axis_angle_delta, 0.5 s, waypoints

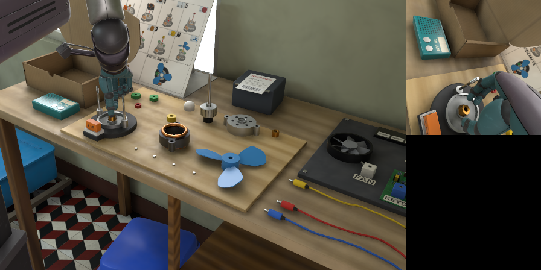R 474 -1 61, -10 -3 -99, 93 34 -10, 30, tips 15 24 124, 24 69 126, 6 69 125, -10 40 66, -21 39 60. Base. Camera -455 -411 583, 84 16 -51, 20 -98 3

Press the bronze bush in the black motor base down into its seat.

position: 0.1 0.0 -1.9; rotation: -0.20 -0.98 0.01 0.6; gripper: 1.2; thumb: 0.0 0.9 0.0; index: 0.0 -1.2 -0.1; middle: 0.0 -0.7 0.0; ring: 0.0 0.0 0.0; little: 0.0 0.0 0.0
base: 0.0 0.0 0.0
